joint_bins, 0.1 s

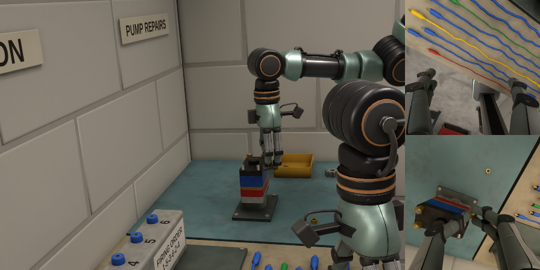R joints 9 22 91 22 -99 -88, 463 -369 144, 0 0 -100, 4 100 0, 1, tips 0 -12 145, 12 7 147, -12 5 146. L joints 24 0 77 0 -101 90, 545 237 162, 0 0 -100, 0 -100 0, 126, tips 0 75 145, 12 -74 147, -12 -74 147. Torso joints 897. Base. Camera 789 687 521, -15 -95 -26, -98 18 -8

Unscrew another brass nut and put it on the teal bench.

119 123 129 122 136 153 0 128 129 127 128 128 128 128 128 128 128 128 128 128 128 128 255 128 128 128 128 128 128 128 128 128 128 128 128 128
